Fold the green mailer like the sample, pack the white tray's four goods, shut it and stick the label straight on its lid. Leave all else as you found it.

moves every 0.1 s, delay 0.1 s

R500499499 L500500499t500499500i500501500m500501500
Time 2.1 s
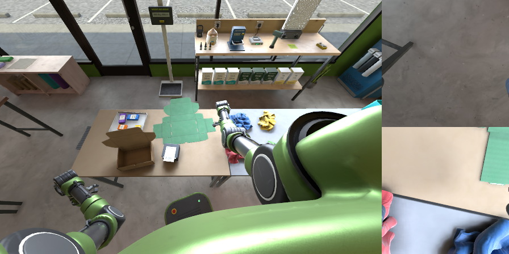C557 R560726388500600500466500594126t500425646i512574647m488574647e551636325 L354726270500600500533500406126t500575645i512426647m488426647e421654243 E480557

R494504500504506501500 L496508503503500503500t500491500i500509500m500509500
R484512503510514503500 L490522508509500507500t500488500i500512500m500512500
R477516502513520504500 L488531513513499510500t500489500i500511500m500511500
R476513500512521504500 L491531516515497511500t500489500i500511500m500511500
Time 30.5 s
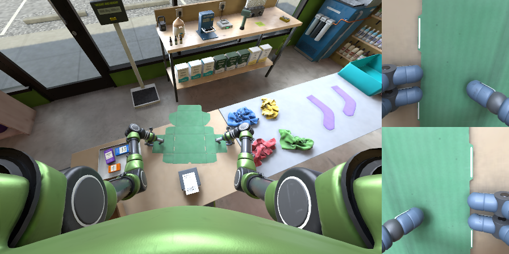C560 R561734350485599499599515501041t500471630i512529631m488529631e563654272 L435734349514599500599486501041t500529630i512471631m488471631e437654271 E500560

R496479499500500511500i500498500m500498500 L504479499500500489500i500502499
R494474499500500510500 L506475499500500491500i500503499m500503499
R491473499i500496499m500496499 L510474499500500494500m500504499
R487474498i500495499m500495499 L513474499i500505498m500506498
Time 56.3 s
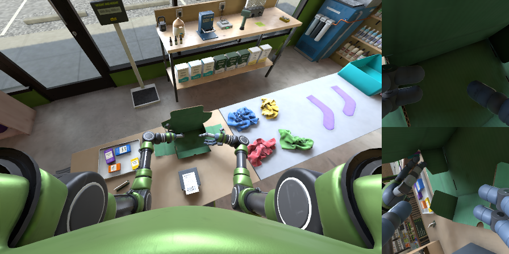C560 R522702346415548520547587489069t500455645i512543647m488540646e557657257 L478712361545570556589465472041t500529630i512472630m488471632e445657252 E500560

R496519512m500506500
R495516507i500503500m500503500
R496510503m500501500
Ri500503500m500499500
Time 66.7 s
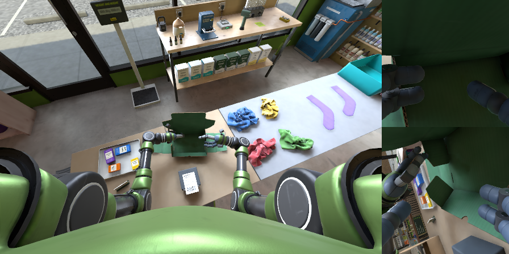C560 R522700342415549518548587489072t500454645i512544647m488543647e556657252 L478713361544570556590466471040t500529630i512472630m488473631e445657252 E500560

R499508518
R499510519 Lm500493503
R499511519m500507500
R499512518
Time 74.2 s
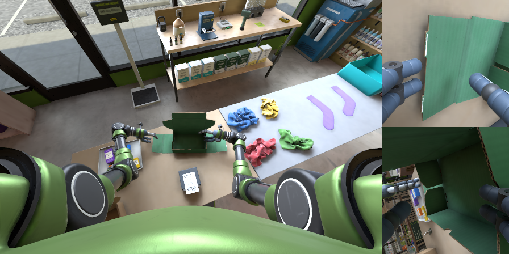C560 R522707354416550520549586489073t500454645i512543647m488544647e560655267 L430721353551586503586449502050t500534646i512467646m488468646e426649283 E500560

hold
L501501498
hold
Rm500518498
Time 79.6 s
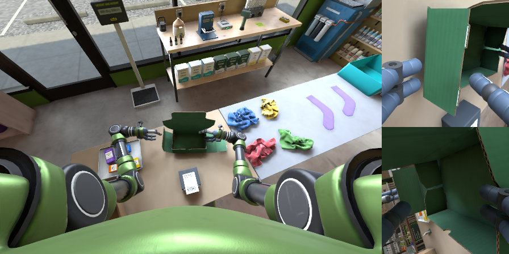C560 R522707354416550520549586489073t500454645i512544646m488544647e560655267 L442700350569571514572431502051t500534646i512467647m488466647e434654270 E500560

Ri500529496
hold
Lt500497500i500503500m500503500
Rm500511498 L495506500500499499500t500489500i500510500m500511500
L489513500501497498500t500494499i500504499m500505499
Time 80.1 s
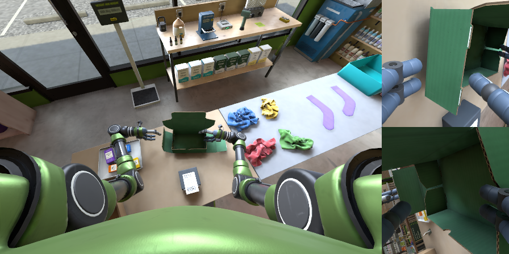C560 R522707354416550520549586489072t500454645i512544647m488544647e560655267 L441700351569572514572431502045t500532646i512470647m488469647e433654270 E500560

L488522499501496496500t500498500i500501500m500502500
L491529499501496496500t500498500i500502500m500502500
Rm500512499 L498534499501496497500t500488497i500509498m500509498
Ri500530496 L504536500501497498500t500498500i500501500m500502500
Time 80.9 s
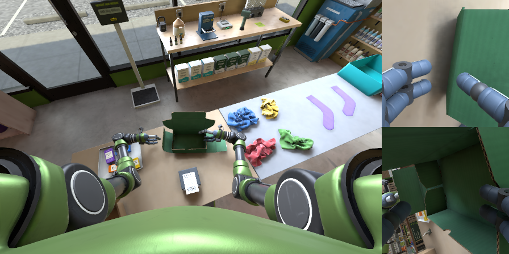C560 R522707354416550520549586489072t500454645i512544647m488544646e560655267 L442717350572567519567426505019t500517643i512480645m488481645e430653274 E500560

L527497501502500499500
L529492501503500499500
L530491501504500499500
L531492501504500499500
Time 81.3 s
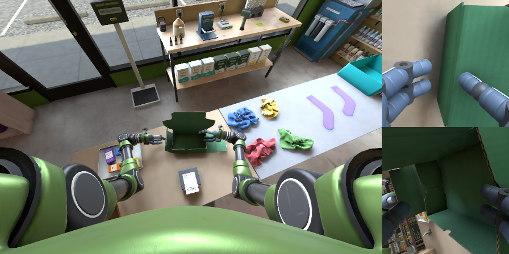C560 R522707354416550520549586489073t500454645i512544647m488544647e560655267 L451715350572566521567425503029t500523645i512477647m488477647e435654270 E500560

Rm500512499 L532493501504500501500t500501501
Ri500530496 L533495501504500503500
L531497500504502509500t500501501
L528499500504504516500
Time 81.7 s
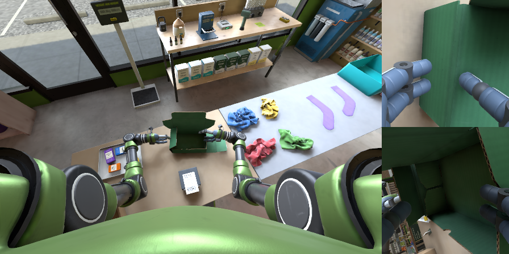C560 R522707354416550520549586490073t500454645i512544647m488544647e560655267 L460713351570567524569427500029t500523646i512477647m488477647e439656264 E500560

L524501499504505521500
L521502500503505524500t500502500
Ri500530495 L517503500500503525500
L513503501498502526500
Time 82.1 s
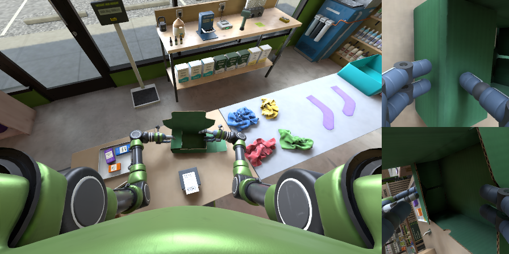C560 R522707354416550520549586490073t500454645i512544647m488544647e560655267 L467714350554581523584446493030t500525646i512477647m488477647e443657258 E500560

L509504502497500527500
L507506502497499527500
L506509502497497527500t500499500m500501500
L506513502497496526500
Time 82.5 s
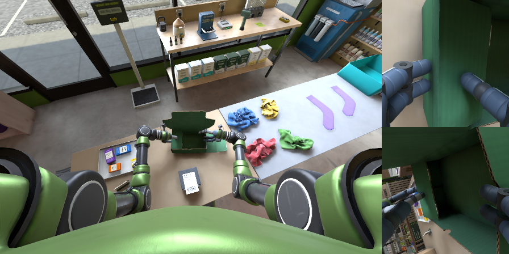C560 R522707354416550520549586490073t500454645i512544647m488544647e560655267 L469715350528594521596472495031t500525646i512477647m488477647e445657255 E500560

Ri500531495 L504520502497496523500
L503526502498497518500t500499500
Rm500511499 L501531502499498513500
L500533501
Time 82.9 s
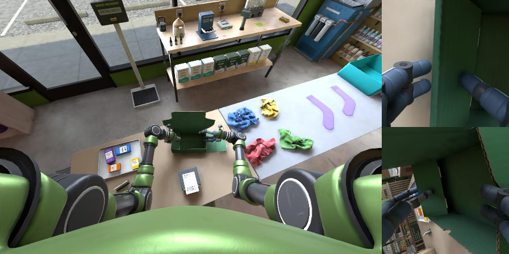C560 R522707354416550520549587490073t500454645i512544647m488545647e559655267 L469722351507598519600493499030t500524645i512477647m488478647e445657255 E500560

Ri500531494 L500526501500499504500
Lt500499500
hold
hold
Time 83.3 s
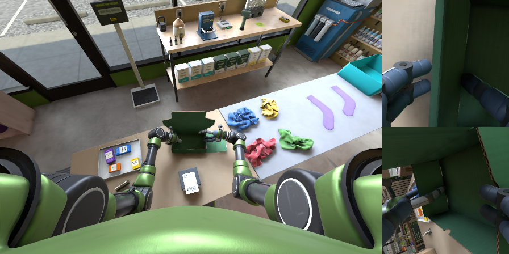C560 R522707354416550520549586490072t500454645i512543647m488544647e560655267 L469728350503598519600497500030t500524645i512477647m488478647e445657256 E500560

Ri500532494 Lt500498500
hold
L499502501500500501500t500499500i500505500m500505500
L499502501500500502500t500501500
L498503501i500506500m500505500
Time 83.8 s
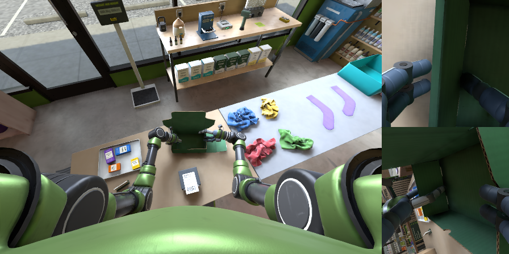C560 R522707354416550520549586490073t500454645i512543647m488544647e559655267 L469728351503598519600497500028t500524646i512479647m488480647e445657256 E500560

L498502501i500506500m500505500
Ri500533494 L497502501i500506500m500500499
L496501501t500496499i500502499m500502499
L496501501t500485495i500508496m500509496
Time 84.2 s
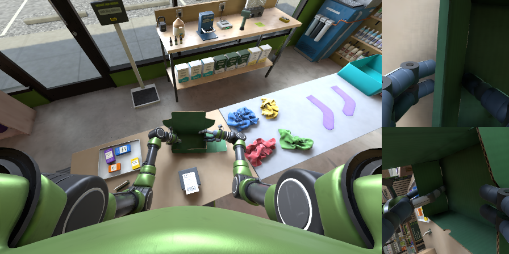C560 R522707354416550520549586490073t500454645i512543647m488544647e560655267 L468728351502598519600498500025t500526646i512484647m488483647e445657256 E500560

L496501501t500476490i500514493m500516494
L496501501t500474489i500517492m500517493
L496500501
Rm500510498 Lt500483493i500514495m500513495
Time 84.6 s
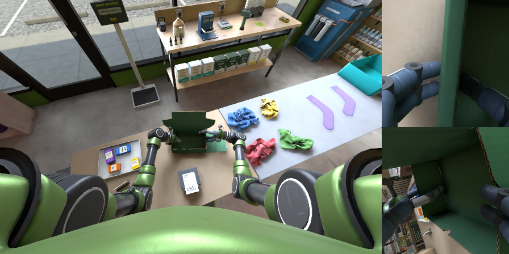C560 R522707354416550520549586490073t500454645i512543647m488544647e559655267 L467728351501598519600499500007t500515642i512491643m488491643e445657256 E500560

L499500501t500485494i500512496m500512496
Lm500511497
Lt500483493i500511496
Ri500534493 Lt500482492i500511496m500511496
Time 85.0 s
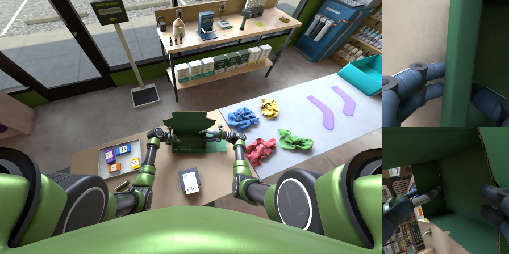C560 R522707354416550520549586490072t500454645i512543647m488544646e560655267 L466728351501598519600499500004t500514643i512493643m488494643e445657256 E500560

Rm500511500
Li500513495m500512495
hold
Rm500510500 Lt500484493i500511496m500511496
Ri500534494 Lt500493497i500504498m500504498
Lt500501500i500499500m500499500
Lt500502500i500498500m500498500
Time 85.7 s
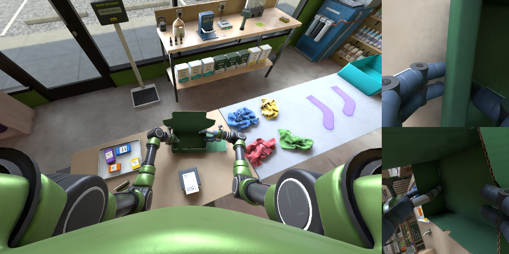C560 R522707354416550520549586490073t500454645i512544647m488545647e560655267 L467728351501598519600499500006t500516644i512493644m488493643e445657256 E500560

Lt500502500i500497500m500497500
Lt500502500i500496500m500496500
Rm500509500 Lt500506500i500489501m500489501
Lt500507501i500489502m500489502
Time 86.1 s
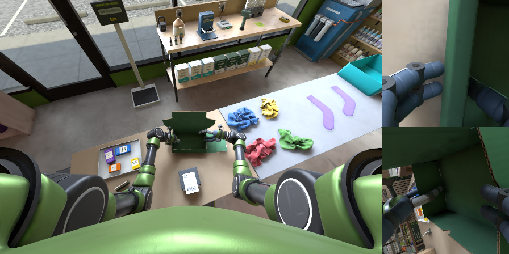C560 R522707354416550520549586490073t500454645i512544647m488545647e559655267 L467728351502598519600498500016t500520644i512488644m488488644e445657256 E500560

Lt500508501i500491502m500491502
Lt500506501i500495501m500495502
Lt500504501i500497501m500497502
Lm500498501
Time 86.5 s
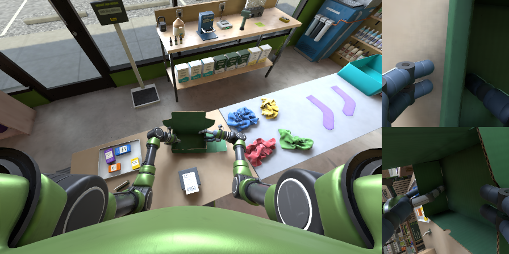C560 R522707354416550520549586490073t500454645i512544647m488545647e560655267 L467728351502598519600498500033t500529645i512479646m488479646e445657256 E500560

hold
Lt500499500i500499500
Lt500498500
Rm500508499 Lt500497500
Lt500497500
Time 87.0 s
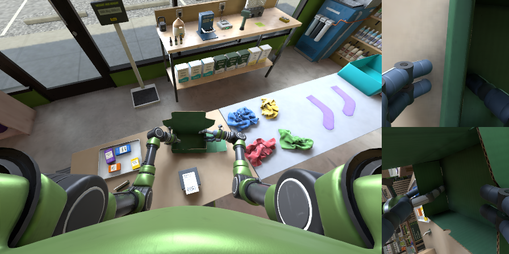C560 R522707354416550520549586490073t500454645i512544647m488545647e560655267 L467728351502598519600498500035t500529646i512478646m488478647e445657256 E500560

Lt500497500
Lt500497500
Lt500497499
hold
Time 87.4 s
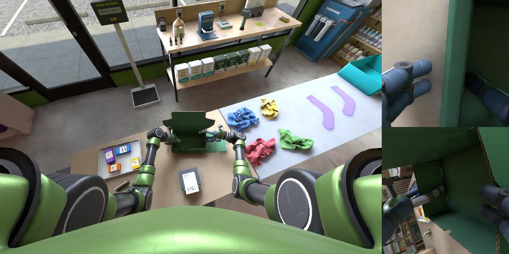C560 R522707354416550520549586490073t500454645i512544647m488544647e559655267 L467728351502598519600498500033t500527646i512478646m488478647e445657256 E500560

L500501500t500497499
L499501500
hold
hold
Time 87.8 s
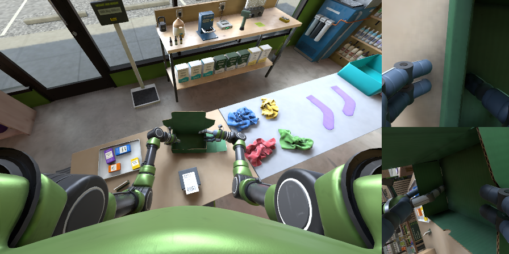C560 R522707354416550520549586490073t500454645i512544647m488544647e559655267 L466728351502598519600498500032t500527645i512478646m488478647e445657256 E500560

hold
L500489501500500499500
Rm500508499 L501477501500500498500
L501465501500501496500
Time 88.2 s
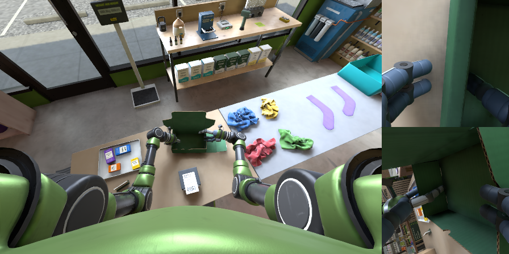C560 R522707354416550520549586490073t500454645i512544647m488544647e559655267 L466726350502598519600498500032t500527645i512478646m488478647e445657255 E500560

Ri500534495 L500460501500501495500
L497462501499501495500
L494467501499501496500
Ri500534494 L487476501499501497500
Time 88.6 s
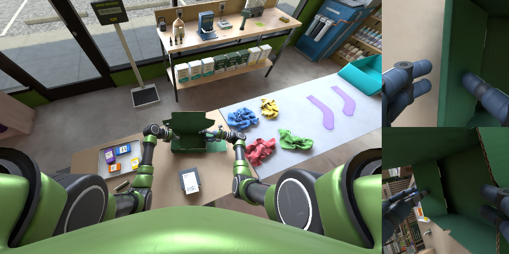C560 R522707354416550520549586490072t500454645i512544647m488544647e559655267 L466714351508598519600492499031t500525645i512478646m488478647e445657254 E500560

L481485501
L483496501500500498500t500499500
Ri500534493 L489505501
L496510501
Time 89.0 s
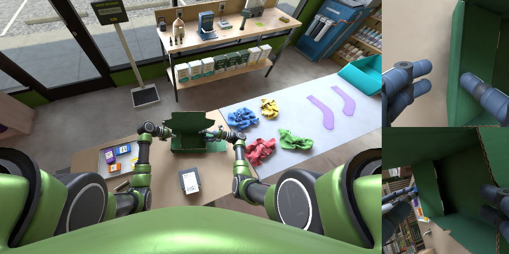C560 R522707354416550520549586490072t500454645i512544647m488544647e560655267 L461710351510598519599490499030t500524645i512478646m488478647e445657255 E500560

L499513501
L500513501
L500516500t500499501
hold
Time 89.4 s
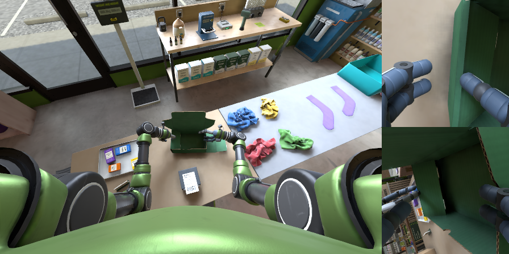C560 R522707355416550521549587490072t500454645i512544647m488544646e559655268 L461712351511597520599489498030t500524645i512478646m488478647e444657255 E500560

L499514500
hold
Ri500535492m500509499
Rm500509500 Lt500497501
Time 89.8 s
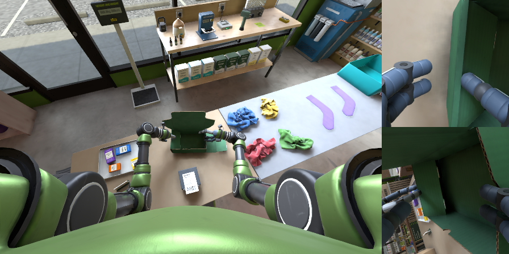C560 R522707355416550521549587490072t500454645i512544647m488544646e559655268 L461713351512597520599488498031t500525645i512478646m488478647e444657256 E500560

hold
hold
Lt500496501
L498511500499500501500
L499508501499502495500t500495501
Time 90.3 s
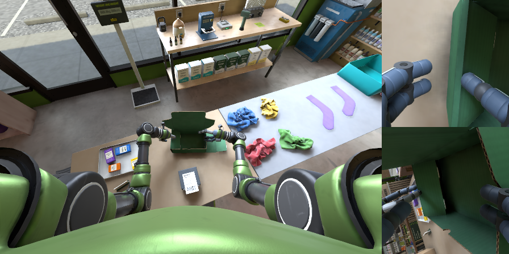C560 R522707355416550521549587490073t500454645i512544647m488545647e559655268 L461713351513597520599487498031t500525645i512478646m488478647e444657256 E500560

L499506501500503487500t500495501
L498507501501504481500t500495501
Ri500534493 L498508502502505477500
L498510502503506475500
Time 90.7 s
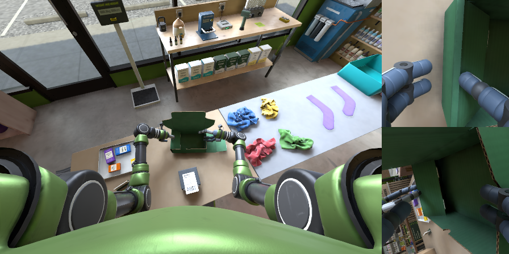C560 R522707355416550520549587490073t500454645i512544647m488545647e559655267 L461713351531593520595470494028t500523646i512478646m488478647e443657257 E500560

L501509501502505477500
L507506499
Rm500508499 L513503497500501495500t500498499
L517501497499499507500
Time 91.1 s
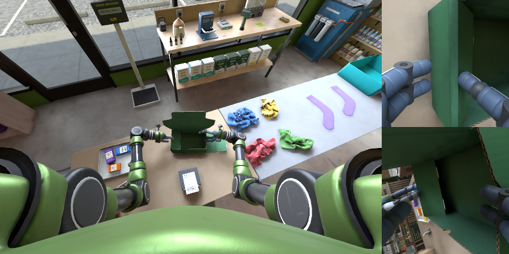C560 R522707354416550520549586490073t500454645i512544646m488544647e560655267 L463714351549585520587452490027t500522647i512478646m488478647e442656261 E500560

Ri500534494 L518500499498497516500
L516502500498495523500t500502499
Ri500534494 L513505502498494525500t500503500
L509511502498494526500
